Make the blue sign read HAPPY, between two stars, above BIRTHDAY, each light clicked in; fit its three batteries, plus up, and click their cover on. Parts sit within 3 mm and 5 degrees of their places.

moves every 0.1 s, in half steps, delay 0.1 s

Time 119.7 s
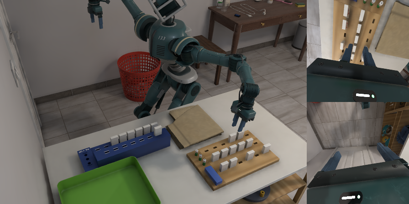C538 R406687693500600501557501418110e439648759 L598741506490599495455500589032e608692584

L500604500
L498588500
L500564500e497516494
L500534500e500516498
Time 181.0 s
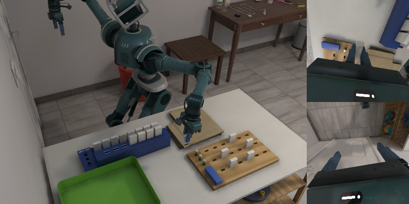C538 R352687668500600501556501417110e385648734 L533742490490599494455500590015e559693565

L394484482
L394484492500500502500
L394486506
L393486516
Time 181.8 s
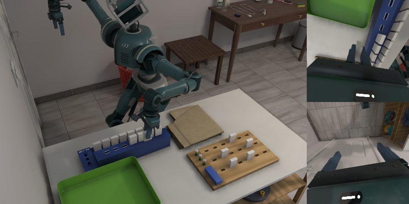C538 R352687668500600501556501417110e385648734 L487735491489599494455500590015e543697546

L404500545
L411516542
L432550533
L459580521
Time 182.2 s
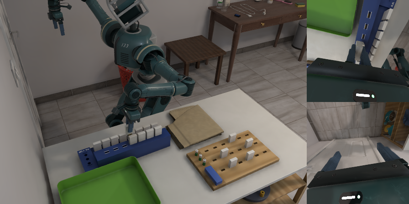C538 R352687668500600501556501417110e385648734 L466736500489599494455500589015e534700540

L481582509
L496564501
L502534500
L500510500
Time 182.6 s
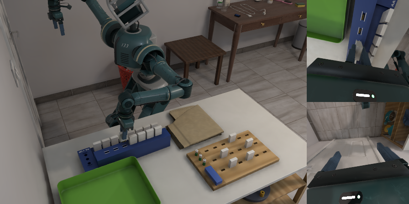C538 R352687668500600501556501417110e385648734 L460752503489599495455500589015e533702539

L500500500
hold
hold
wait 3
L500510502500498500500
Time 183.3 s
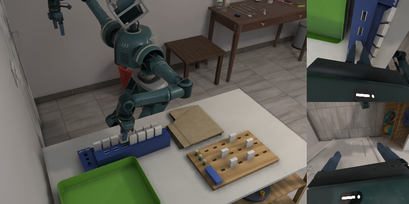C538 R352687668500600501556501417110e385648734 L460753503489599494456500590015e533702539

L500520502
L500522502
L500518500
L500516500
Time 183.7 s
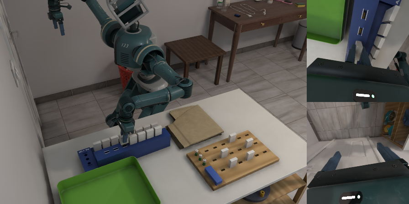C538 R352687668500600501556501417110e385648734 L460756503489599494455500589015e534702539

L500516498
L500520498
L500526500
L500532500
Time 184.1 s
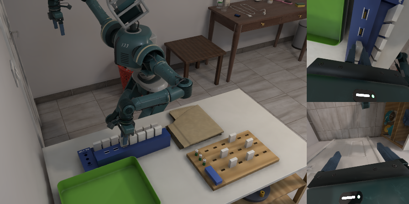C538 R352687668500600501556501417110e385648734 L460760503489599494455500589015e533702539

L500538500500500498500
L500534500
hold
hold
L500516500
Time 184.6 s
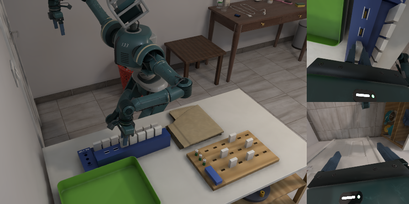C538 R352687669500600500556501417110e385648734 L460761503489599493455501589015e533702539

L500502500502500500510
L500500500
hold
hold
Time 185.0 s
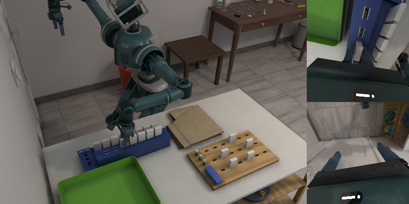C538 R352687668500600501556501417110e385648734 L460762503489599494454500589025e533703539

L500494500
L500474500
L504448501
L524428500
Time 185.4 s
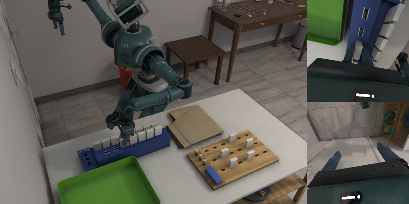C538 R352687668500600501556501417110e385648734 L460759503489599494455500589025e533702539

L548424499500500500507
L579452498e554480536
L601486497
L611504497500502500500
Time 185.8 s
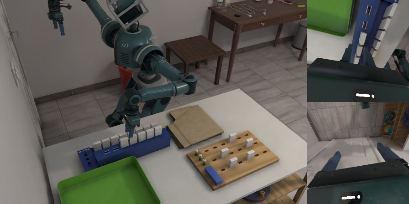C538 R352687668500600501556501417110e385648734 L470745503489599494454500589032e541698544

L611508497
L609510497
L611510497e543484558
L611510497e539492557
